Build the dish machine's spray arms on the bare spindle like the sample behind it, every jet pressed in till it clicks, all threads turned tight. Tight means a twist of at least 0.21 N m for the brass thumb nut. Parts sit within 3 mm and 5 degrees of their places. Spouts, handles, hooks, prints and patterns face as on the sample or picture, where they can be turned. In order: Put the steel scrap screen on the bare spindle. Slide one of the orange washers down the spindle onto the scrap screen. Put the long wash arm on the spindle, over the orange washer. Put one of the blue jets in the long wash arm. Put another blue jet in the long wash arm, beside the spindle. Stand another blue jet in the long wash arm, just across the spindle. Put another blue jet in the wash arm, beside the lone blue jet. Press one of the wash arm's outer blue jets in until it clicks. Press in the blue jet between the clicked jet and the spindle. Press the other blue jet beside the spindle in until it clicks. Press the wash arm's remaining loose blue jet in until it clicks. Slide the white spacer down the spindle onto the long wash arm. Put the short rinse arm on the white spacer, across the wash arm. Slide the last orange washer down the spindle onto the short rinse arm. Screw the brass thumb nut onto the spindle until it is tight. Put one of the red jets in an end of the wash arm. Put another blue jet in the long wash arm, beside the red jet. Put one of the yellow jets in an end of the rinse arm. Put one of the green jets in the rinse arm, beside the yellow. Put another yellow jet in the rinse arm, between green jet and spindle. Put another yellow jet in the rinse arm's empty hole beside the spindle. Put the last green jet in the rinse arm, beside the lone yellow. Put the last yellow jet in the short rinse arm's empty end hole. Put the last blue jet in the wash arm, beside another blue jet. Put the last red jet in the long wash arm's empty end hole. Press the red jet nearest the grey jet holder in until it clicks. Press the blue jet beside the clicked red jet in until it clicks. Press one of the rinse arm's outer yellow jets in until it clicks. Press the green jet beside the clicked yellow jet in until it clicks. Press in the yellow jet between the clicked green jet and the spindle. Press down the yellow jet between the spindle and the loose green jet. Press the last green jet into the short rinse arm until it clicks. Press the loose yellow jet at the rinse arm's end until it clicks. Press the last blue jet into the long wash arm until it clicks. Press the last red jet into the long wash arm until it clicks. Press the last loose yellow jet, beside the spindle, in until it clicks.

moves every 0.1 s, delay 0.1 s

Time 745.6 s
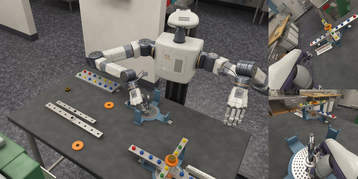C538 R524739511555584495492500400023t515520624i515572626m506545564r490543556l478542551e443710598 L613692451500600500541500591096t515512623i521394624m504394625r487393622l472396602e678692511

Rt500473500i500532497m500500506r500498508l501498506
Rt500474497m500500506l501498507
Rt499482495m500500504r500499505
Rt500491497r500500502l500499502
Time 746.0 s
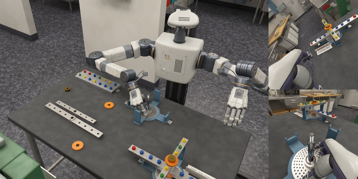C538 R524739511555584496492500400065t515493625i515604624m506544572r490541564l479539558e443710598 L613692451500600500541500591096t515512623i521394624m504394625r487393622l472396602e678692511

Rt500496499l500500501
Rm500500501r500500501l500500501
R499499500t500511502i500495502
R494490500t500517501i500489502
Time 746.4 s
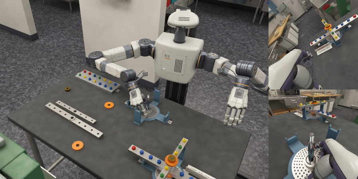C538 R524739511555584495492500400072t515487623i515605624m506543574r490540566l479539559e443710599 L613692451500600500541500591096t515512623i521394624m504394625r487393622l472396602e678692511

R488481501t500514501i500489501
R483474501t500509497i500488497
R482472501t500505495i500491493
R484467500t500508497i500495501r500500499
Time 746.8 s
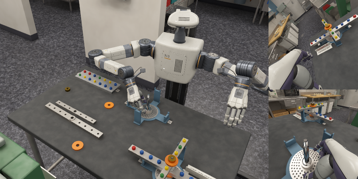C538 R519732511555584495492500400046t515505623i515589624m506543574r490540566l479539560e442707601 L613692451500600500541500591096t515512623i521394624m504394625r487393622l472396602e678692511

R485463498500501501500t501523494i501481502m500500497r500500497l500500498
R482457491500505501500t500501499i500499499m500501500r500500499l501500500e500478497
R477455483500509500500t501512497i502485494m500500498r500500499l500500499
R467462473500513500500t500488500i500510495m500500502r500500502l500500501
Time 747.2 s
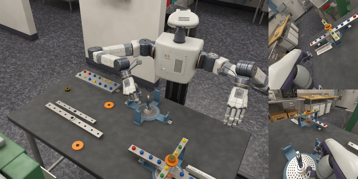C538 R513718510554584493488500401029t515517619i515578623m506544573r490540565l479539559e441702602 L613692451500600500541500591096t515512623i521394624m504394625r487393622l472396602e678692511

R459474466500516500500t500503498i500497500m500500499r500501500l500500499
R453488461500519501500t498489500i499511499m500500501r500500501l500500501
R452497460500520500500
R452505460500520501500t500492500e504498489
